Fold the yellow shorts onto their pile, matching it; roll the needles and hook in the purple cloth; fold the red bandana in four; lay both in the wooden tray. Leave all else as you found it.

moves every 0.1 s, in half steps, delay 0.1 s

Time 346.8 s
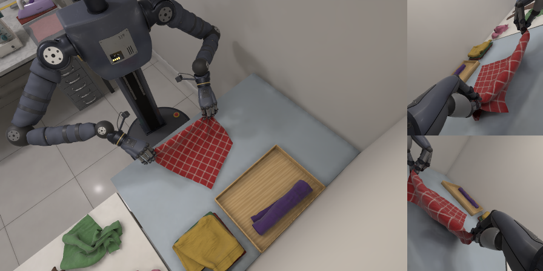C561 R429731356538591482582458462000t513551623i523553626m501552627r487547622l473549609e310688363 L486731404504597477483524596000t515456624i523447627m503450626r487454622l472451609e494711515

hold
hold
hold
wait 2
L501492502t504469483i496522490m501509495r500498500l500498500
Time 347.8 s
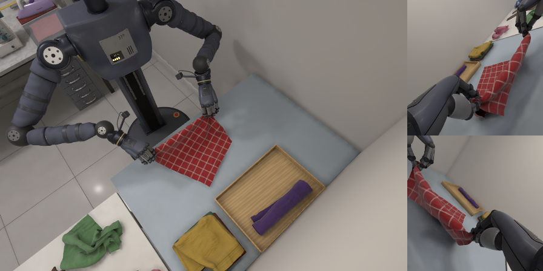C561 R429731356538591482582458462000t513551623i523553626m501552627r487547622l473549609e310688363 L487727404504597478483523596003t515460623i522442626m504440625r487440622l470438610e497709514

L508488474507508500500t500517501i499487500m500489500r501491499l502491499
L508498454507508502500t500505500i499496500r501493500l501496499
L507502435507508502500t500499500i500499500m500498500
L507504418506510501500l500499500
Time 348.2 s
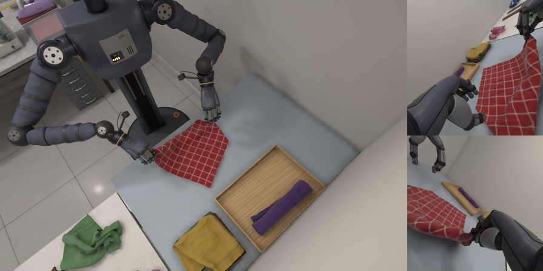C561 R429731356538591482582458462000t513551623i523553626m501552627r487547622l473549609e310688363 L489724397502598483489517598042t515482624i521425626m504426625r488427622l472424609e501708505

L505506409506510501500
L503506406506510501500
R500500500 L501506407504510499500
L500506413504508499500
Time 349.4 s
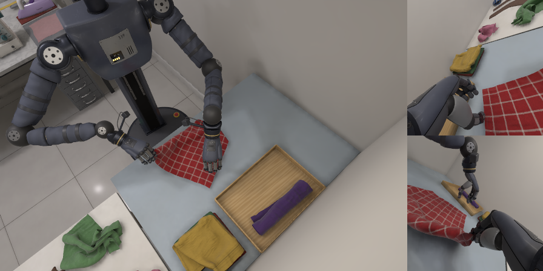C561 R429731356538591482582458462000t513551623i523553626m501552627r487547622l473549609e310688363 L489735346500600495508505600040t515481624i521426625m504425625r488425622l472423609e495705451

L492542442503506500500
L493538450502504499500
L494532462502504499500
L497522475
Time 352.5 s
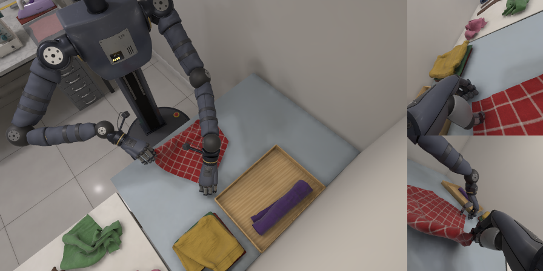C561 R429731356538591482582458462000t513551623i523553626m501552627r487547622l473549609e310688363 L484755331499600498519502598040t515481624i521426625m504425625r488425622l472423609e482700433

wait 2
Lt501500500
Lt501495500i500505500m500505500r500505500l500505500
L502506503
L502506506i500505500m500505500r500505500l500505500
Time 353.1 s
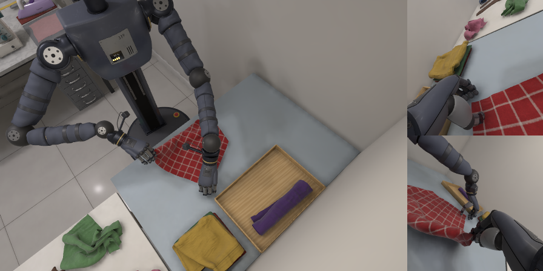C561 R429731356538591482582458462000t513551623i523553626m501552627r487547622l473549609e310688363 L484755331500600499520502598039t514480624i521427625m504426625r488426622l472424609e481700433

L502506506t500496500i500505500m500505500r500505500l500505500
L502506506t500496500i500505500m500505500r500505500l500505500
L500506507t500496500i500505500m500505500r500505500l500505500
L502506509t500496500i500506500m500505500r500505500l500505500
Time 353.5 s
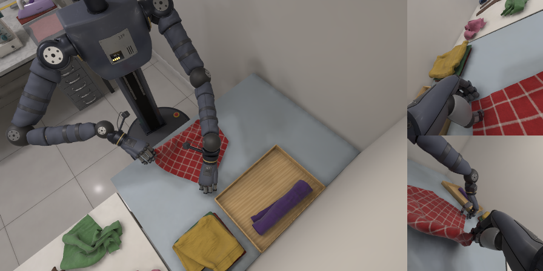C561 R429731356538591482582458462000t513551623i523553626m501552627r487547622l473549609e310688363 L484755332499600498520502598027t515476624i521434626m504433625r488433622l472431609e482701434

L503506508t501496500i500505500m500505500r500505500l500505500
L503506508t501496500i500506500m500505500r500505500l501505500
L503506508500500500500t500496500i500506500m500505500r500505500l501505500
L502506509t500496500i500506500m500505500r500505500l500505500
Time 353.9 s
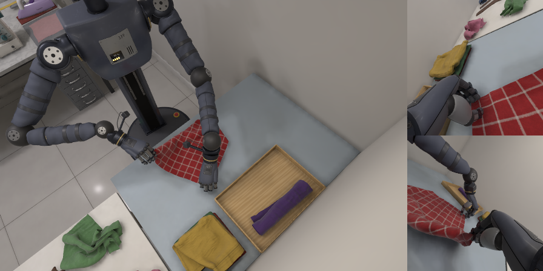C561 R429731356538591482582458462000t513551623i523553626m501552627r487547622l473549609e310688363 L484755333500600498520502598016t515471624i521440626m504439625r488439622l472438609e483702436

L502506509t500496500i500506500m500505500r500505500l500505500
L503506508t500496501i500506500m500505500r500505500l500505500
L503506508t501496500i500507499m500505500r500505500l500505500
L503506508t500495500i500507498m500505500r500505500l500505500
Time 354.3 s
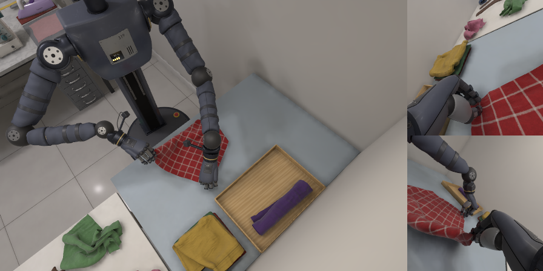C561 R429731356538591482582458462000t513551623i523553626m501552627r487547622l473549609e310688363 L484755334500600498520502598005t515466624i521446626m504446625r488445622l472444609e484703437

Lt500495500m500505500r500505500l500505500
Lt500495500m500506500r500505500l500504500
Lt500494500
Lt500492499m500501499
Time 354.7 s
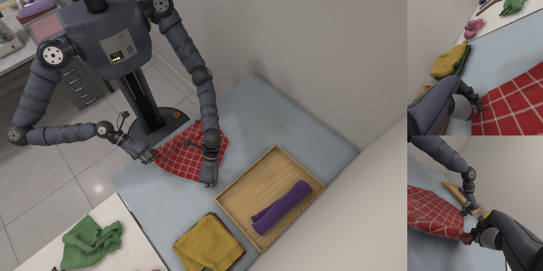C561 R428731356538591482582458462000t513551623i523553626m501552627r487547622l473549609e310688363 L484755335500600498520502598000t515463625i521452625m504450626r488451622l472450609e484703438

Lt501491497m500504498
Lt502477491i499509496m501508496
Lt504466483i498516492m501512494
Lt505462479i498519490m502513493
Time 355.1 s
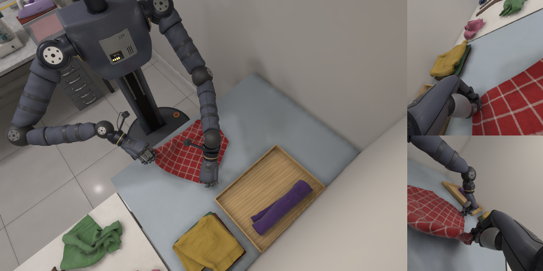C561 R428731356538591482582458462000t513551623i523553626m501551627r487547622l473549609e310688363 L484755335500600498520502598000t515460625i521452625m504450626r488453622l472451609e484703438

Li497519491
Lt505466481
hold
L502504503t505467482
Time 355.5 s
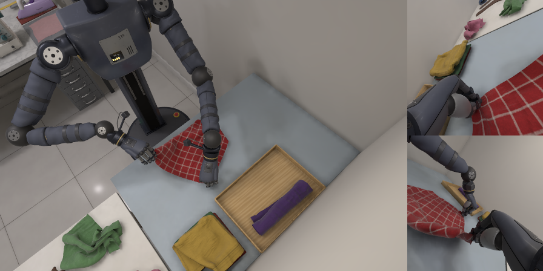C561 R428731356538591482582458462000t513551623i523553626m501551627r487547622l473549609e310688363 L484755335500600498520502598000t515456623i522451625m502452626r488453622l472451609e484703438

R502496499 L502494503
R502492499499500498500 L502480503500498500500
R502488499499500496500 L504464502497494500500i496521490
R502488499499502496500 L504454502496494501500t505467481
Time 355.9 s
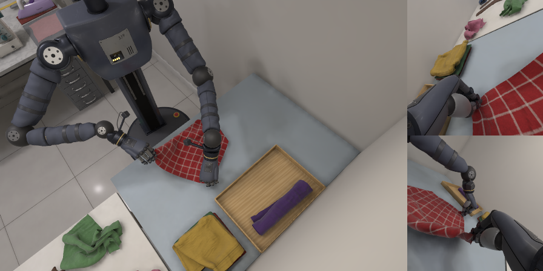C561 R429731356539590482582457462000t513551623i523553626m501551627r487547622l473549609e310688363 L485753335500600498520502598000t515455624i522451625m502451626r488453622l472451609e485703438

R502486499498502497500 L506452501497494502500
R502486499498502497500 L506452501498494501500
R500488497 L504460502
R500492497499500498500 L504470502497496500500
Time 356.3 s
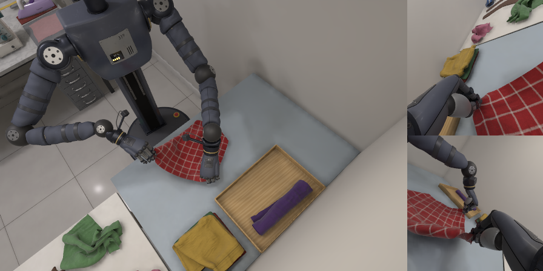C561 R429728355541589480580454462000t513551623i523553626m501551627r487547622l473549609e310688364 L486743336499600496515504599000t515455624i522451625m502451626r488453622l472451609e487702440

R502494499499500498500 L503482500
hold
hold
hold
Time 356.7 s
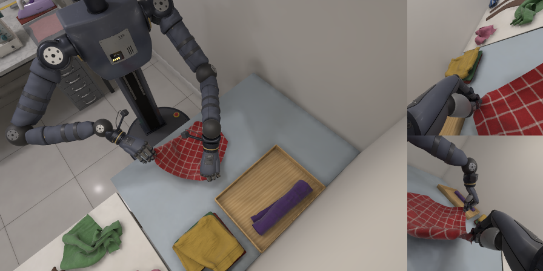C561 R429726355542588480580453462000t513551623i523553626m501551627r487547622l473549609e310688364 L486739336499600494513506599000t515455624i522451625m502451626r488453622l472451609e489702441

hold
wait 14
R500494500499500498500 L501494502
R502488499499502498500 L502486503500498500500
R500478497498502497500 L507470502497496500500
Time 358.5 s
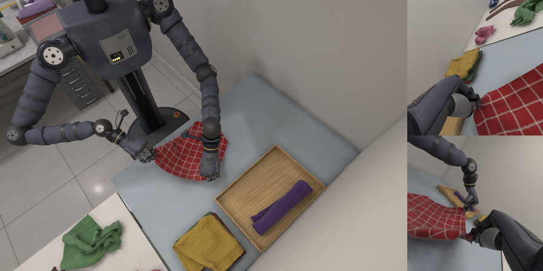C561 R429726355543588479579453462000t513551623i523553626m501551627r487547622l473549609e310688364 L486738336499600494513506599000t515455624i522451625m502451626r488453622l472451609e489702441

R502466496498504494500 L511458504496494501500
R505454494497506492500 L513444508496490501500
R508446491495506494500 L517434510496488501500
R508442491494504492500 L522430509493488500500
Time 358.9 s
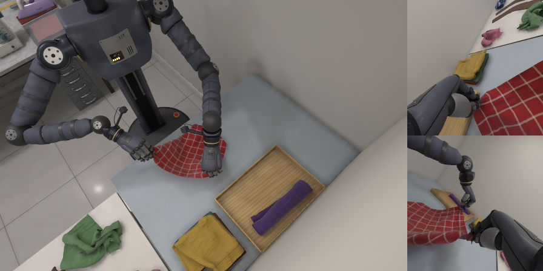C561 R430718354546586476576448460000t513551623i523553626m501551627r487547622l473549609e309687363 L489728337500600491507509599000t515455624i522451625m502451626r488453622l472451609e491701442

R507442490496506491500e504484489 L523430511493488500500
R507442490496506491500 L523430511493488500500
R510444490494506492500 L522428509493490500500
R510444490496506491500 L524430509493490500500
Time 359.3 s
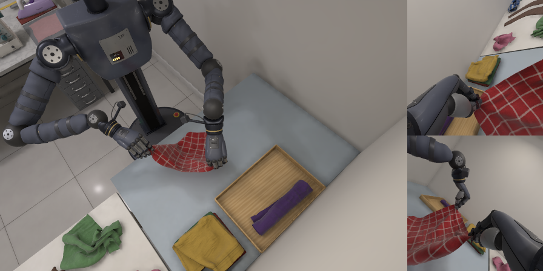C561 R432705351550582471571442459000t513551623i523553626m501551627r487547622l473549609e311684361 L493713339500599486498514599000t515455624i522451625m502451626r488453622l472451609e495698444

R512442489496506491500 L524432509494488499500
R512444489494506492500 L526432511494488499500
R513444488494508492500 L527430510493488500500
R513446488494508492500 L530432510493488500500
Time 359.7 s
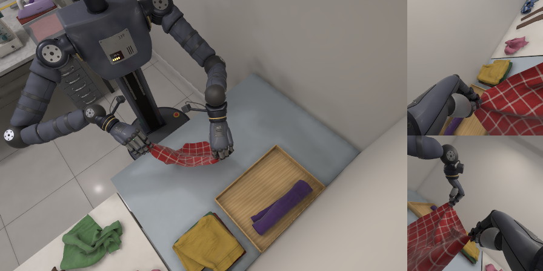C561 R435693349553577466565437458000t513551623i523553626m501551627r487547622l473549609e314683359 L499698341502598481490519598000t515455624i522451625m502451626r488453622l472451609e499694444

R516446488494508492500 L530432510493490498500
R517446490494508492500e531492482 L530434510493490498500
R517446490494508492500 L532434509492488499500
R518448487494508492500 L534436509492488499500e518470501
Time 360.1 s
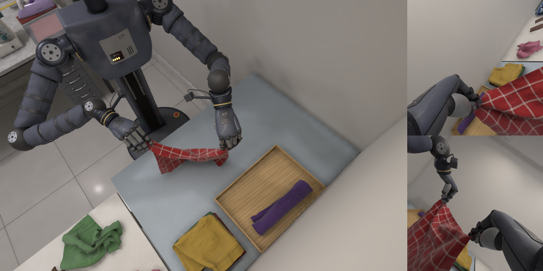C561 R439681346556572459559431458000t513551623i523553626m501551627r487547622l473549609e320683356 L506683343505597476482525595000t515455624i522451625m502451626r488453622l472451609e502689443

R519450489494508492500 L533438511493490498500
R517456490495506494500 L529446509494490499500
R513464490496506495500 L525458507494492499500
R508476494498504497500 L518470504
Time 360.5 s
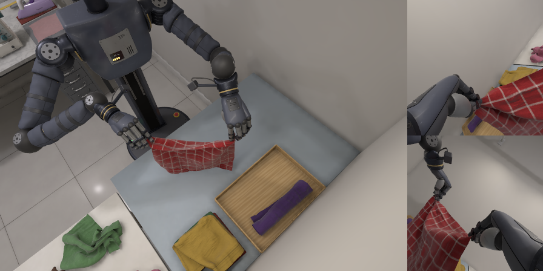C561 R442671343557568454553427457000t513550623i523553626m501551627r487547622l473549609e327681353 L512671345508595471475530592000t515455624i522451625m502451626r488453622l472451609e505683443

R505486496498502497500 L510482503499496498500
L504492502500498500500
R500498500
hold
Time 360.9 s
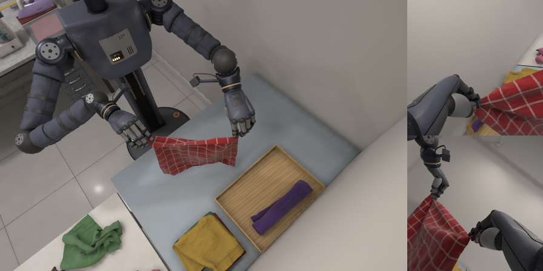C561 R443668342557567452551425457000t513550623i523553626m501551627r487547622l473549609e330681352 L514668345509595471473531591000t515455624i522451625m502451626r488453622l472451609e506680443

hold
hold
hold
hold
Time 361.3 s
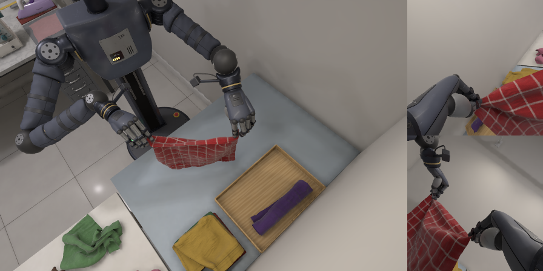C561 R443668342557567452551425457000t513550623i523553626m501551627r487547622l473549609e330681352 L515668345508595471473531591000t515455624i522451625m502451626r488453622l472451609e506680443

hold
hold
hold
hold
